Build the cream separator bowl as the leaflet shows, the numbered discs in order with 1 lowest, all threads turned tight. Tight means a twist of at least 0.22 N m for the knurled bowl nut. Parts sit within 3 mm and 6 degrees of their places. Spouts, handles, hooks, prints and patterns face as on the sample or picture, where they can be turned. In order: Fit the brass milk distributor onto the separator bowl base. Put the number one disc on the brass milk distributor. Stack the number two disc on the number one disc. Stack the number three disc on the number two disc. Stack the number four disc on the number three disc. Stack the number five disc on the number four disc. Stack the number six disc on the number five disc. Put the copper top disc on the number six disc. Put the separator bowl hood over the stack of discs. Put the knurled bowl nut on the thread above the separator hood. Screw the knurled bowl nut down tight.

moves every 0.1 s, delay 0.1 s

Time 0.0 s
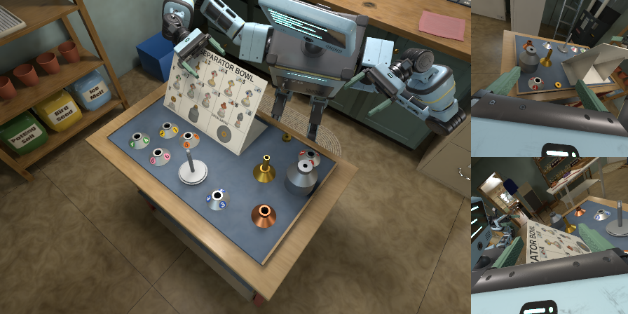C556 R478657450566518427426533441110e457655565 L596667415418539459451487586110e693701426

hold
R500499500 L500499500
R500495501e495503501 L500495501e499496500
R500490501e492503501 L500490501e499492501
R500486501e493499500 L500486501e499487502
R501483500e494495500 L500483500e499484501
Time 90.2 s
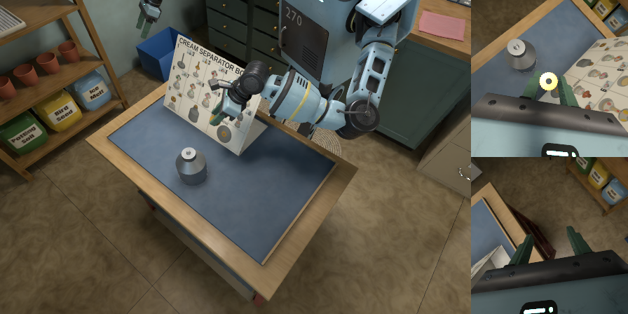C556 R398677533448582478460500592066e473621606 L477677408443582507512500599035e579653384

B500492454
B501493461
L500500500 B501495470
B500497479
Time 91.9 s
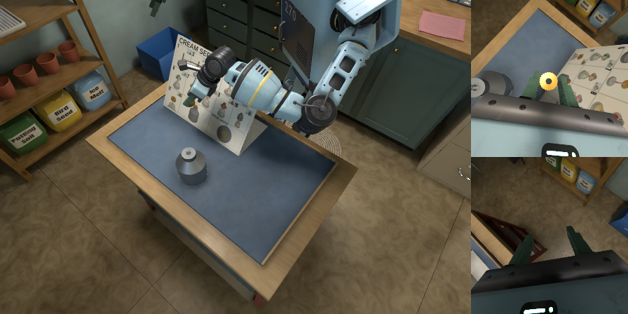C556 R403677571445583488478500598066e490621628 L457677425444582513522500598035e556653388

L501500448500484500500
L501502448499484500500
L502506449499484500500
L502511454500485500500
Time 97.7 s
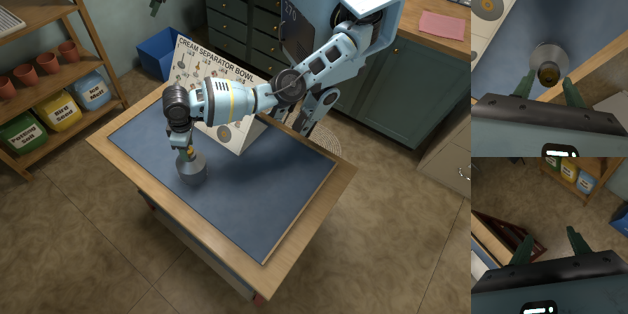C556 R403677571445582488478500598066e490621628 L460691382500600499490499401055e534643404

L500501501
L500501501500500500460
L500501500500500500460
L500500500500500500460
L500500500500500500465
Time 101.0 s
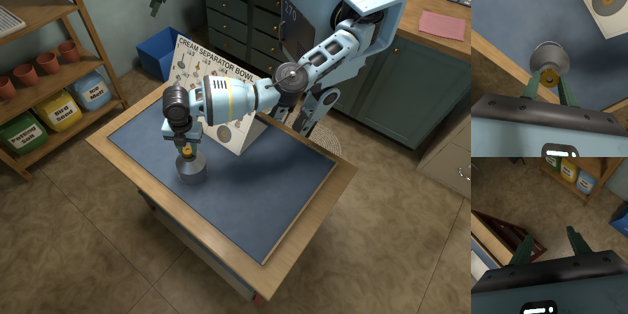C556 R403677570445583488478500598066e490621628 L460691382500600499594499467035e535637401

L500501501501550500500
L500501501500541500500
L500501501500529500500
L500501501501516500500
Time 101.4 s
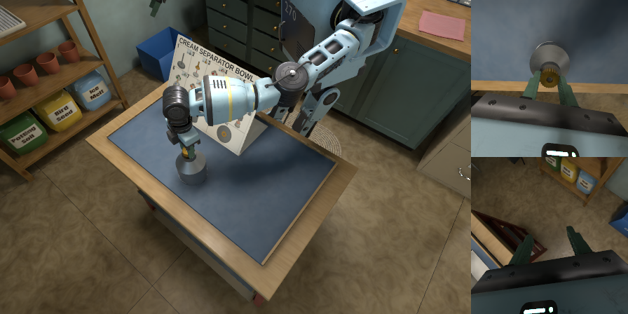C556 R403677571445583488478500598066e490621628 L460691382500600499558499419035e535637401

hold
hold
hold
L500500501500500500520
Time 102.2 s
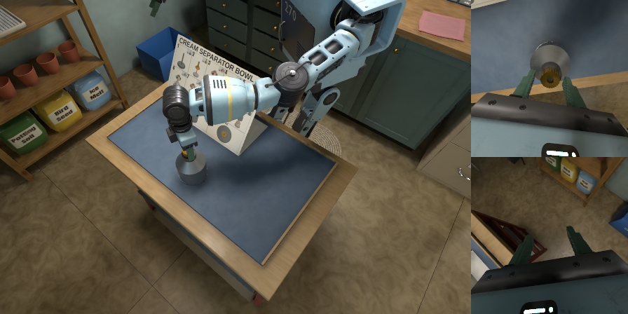C556 R403677571445582488478500598066e490621628 L460691383500600499546499411055e535637401

L501501499500465500500e499505502
L500501500500450500500
L499500501500446500500
L500500500500445500500
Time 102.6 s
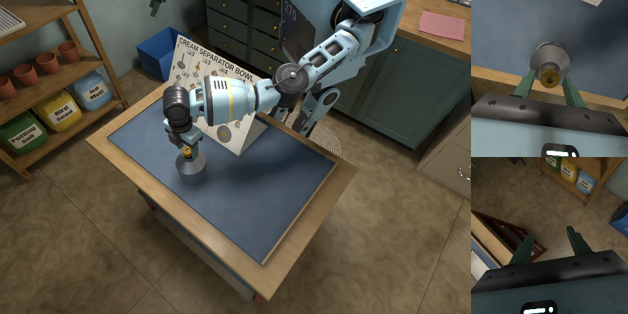C556 R403677571445582488478500598066e490621628 L460691383500600499586500448055e535638402

L500500500500445500500
L500500499500445500500
L500500500500445500500
L500500500500445500500
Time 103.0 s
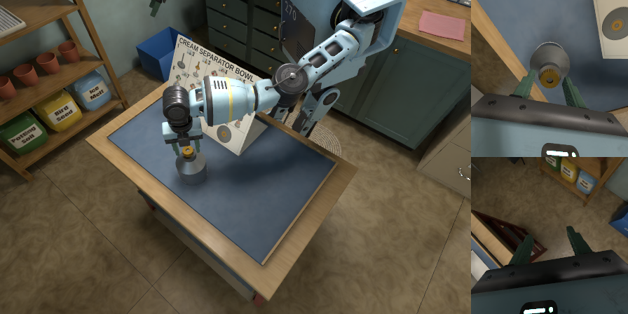C556 R403677570445582488478500598066e490621628 L460691383500600499596500529055e534638402

L500500500500445500500
L500500500500445500500
L500501500500445500500
L500501500500445500500
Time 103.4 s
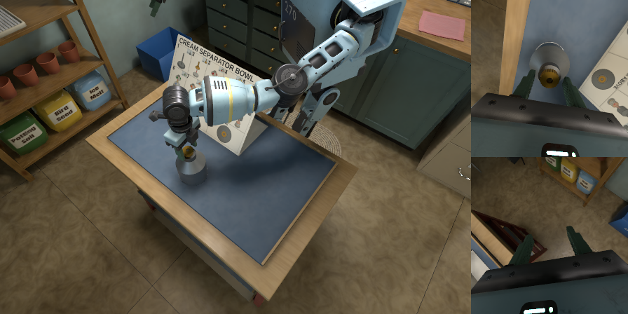C556 R403677570445582488478500598066e490621628 L460691383500600499543500590055e534639402

L500500500500445500500
L500500500500445500500
L500500500500445500500
L500500500500445500500
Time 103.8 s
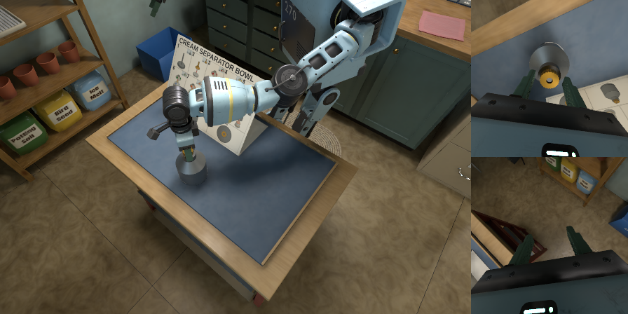C556 R403677571445582488478500598066e490621628 L460692383500600499462501592055e534640403

L500500500500445500500e499506502
L500500500500446500500
L500500500500445500500
L500500500500451500500
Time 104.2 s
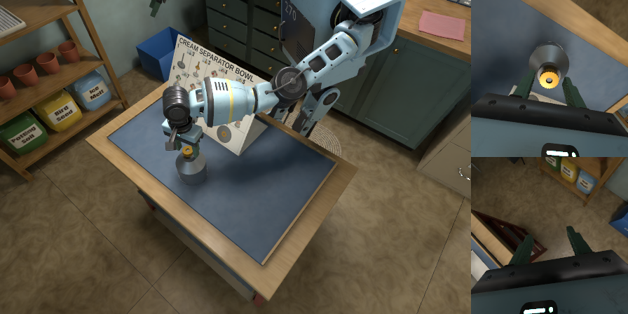C556 R403677571445583488478500598066e490621628 L460691383500600500406500534055e534642403

L500501500500462499500
L500500500500476499500
L500499500500490500500
hold
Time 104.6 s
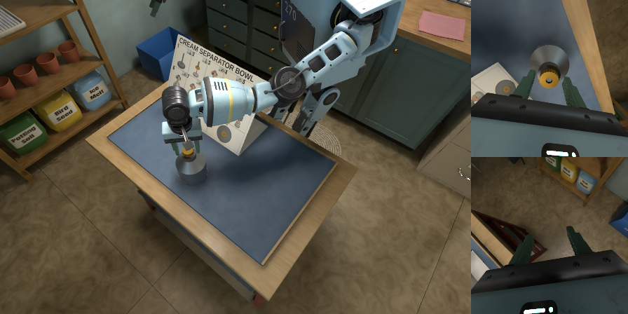C556 R403677571445582488478500598066e490621628 L460691383501600500401501485055e533642404

hold
L500500500500500500460
L500500500500500500460
L500500500500501500460
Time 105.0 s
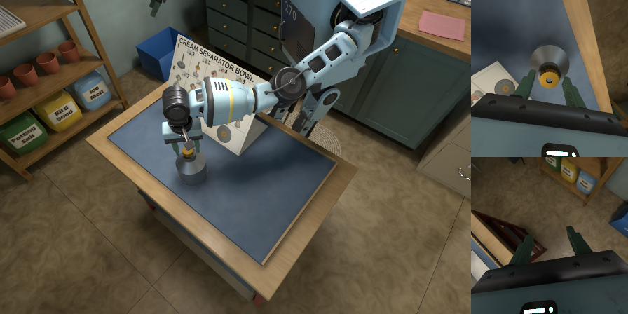C556 R403677571445582488478500598066e490621628 L460691383501600500401501485046e534642404

L500500500500501500461
L500500500500500500500
hold
L500500500500512500500
L500500500500534500500
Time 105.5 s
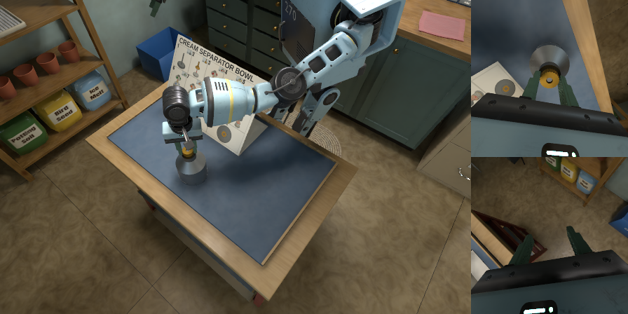C556 R403677570445583488478500598066e490621628 L460691383501600500401501486035e534642404

L500500500500550500500
L500500500500555500500
L500500500500555500500
L500500500500555500500
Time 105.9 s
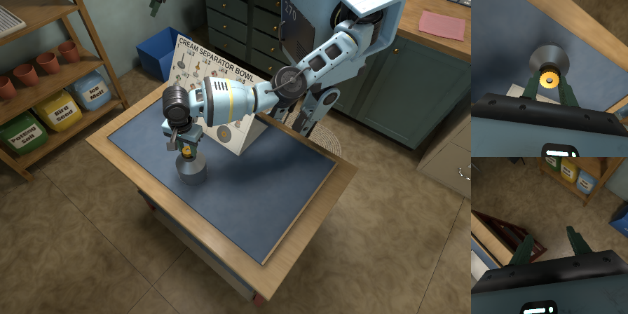C556 R403677570445583488478500598066e490621628 L460691383501600499413501549035e534641403

L500500500500555500500
L500500500500555500500
L500500500500555500500
L500500500500555500500
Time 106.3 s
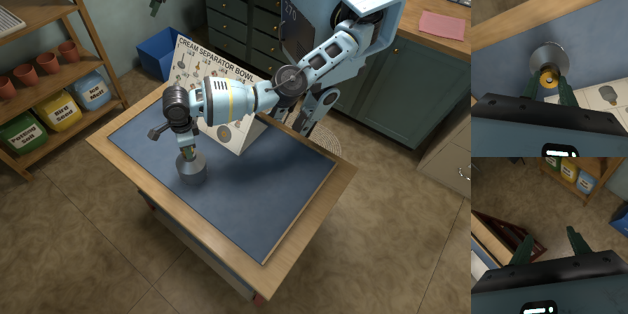C556 R403677571445583488478500598066e490621628 L460692383501600499478501597035e534640403

L500500500500555500500
L500500500500555500500
L500500500500555500500
L500500500500555500500
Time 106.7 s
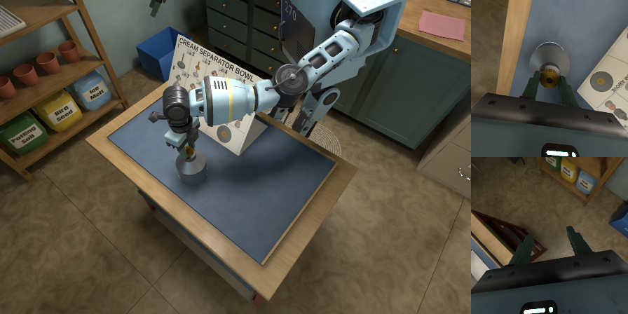C556 R403677570445582488478500598066e490621628 L460692383500600499557501582035e534639402

L500500500500555500500
L500500500500555500500
L500500500500555500500
L500500500500555500500
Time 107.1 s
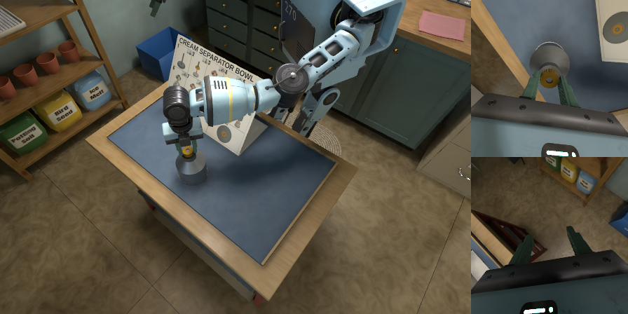C556 R403677570445583488478500598066e490621628 L460692383500600499599500513035e535638401

L500500500500555500500
L500500500500555500500
L500500500500549500500
L500500500500538500500
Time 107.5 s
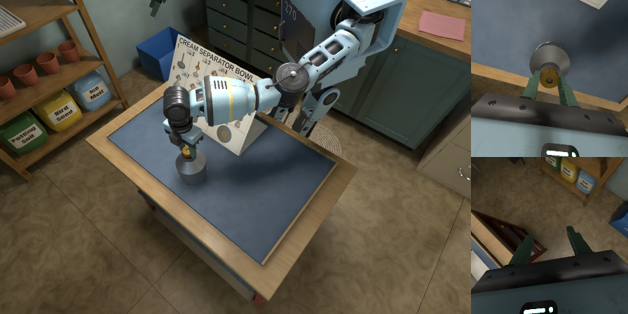C556 R403677570445582488478500598066e490621628 L460692383500600499577500436035e535637401

L499500500500524500500
L499500500500511500500
hold
hold
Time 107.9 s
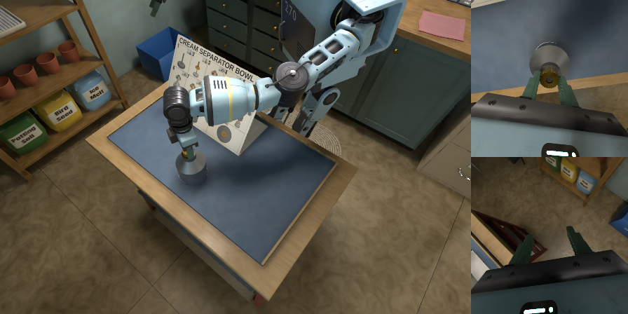C556 R403677571445582488478500598066e490621628 L460692383500600500546500411035e535637401

L500500500500499500519
hold
hold
hold
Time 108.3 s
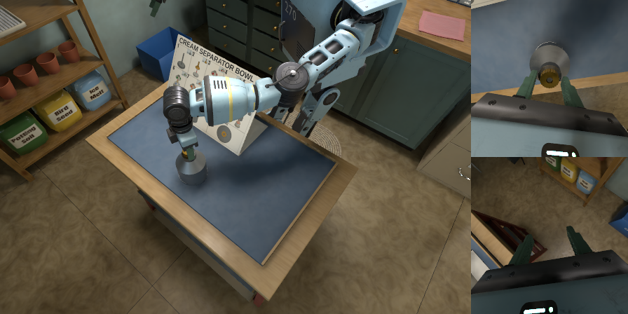C556 R403677571445582488478500598066e490621628 L460692383500600500546500411054e535637401

L500500500500496500500
L500500500500477500500e499504502
L500500500500457500500
L500501500500447500500
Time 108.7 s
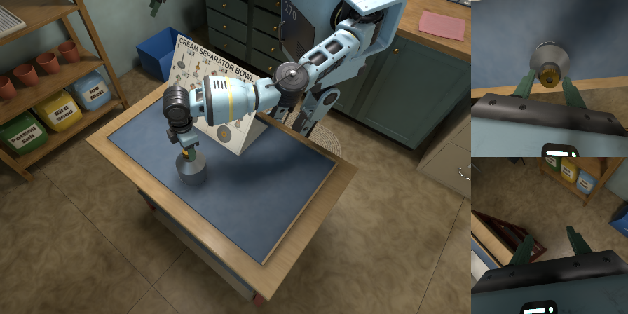C556 R403677571445582488478500598066e490621628 L460692383500600500559500419054e535637401

L500501500500445500500
L500500500500445500500
L500500500500445500500
L500500500500445500500
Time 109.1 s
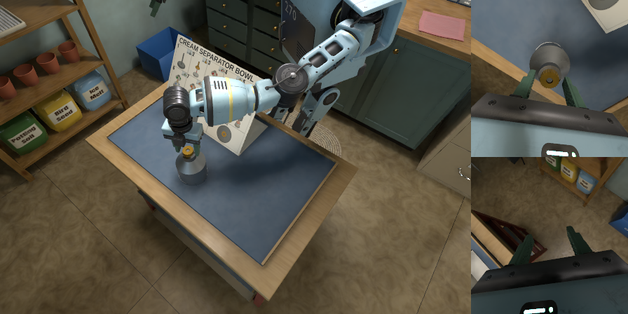C556 R403677570445583488478500598066e490621628 L460692383500600499599500487054e535638402

L500500500500445500500
L500500500500445500500
L500500500500445500500
L500500500500445500500
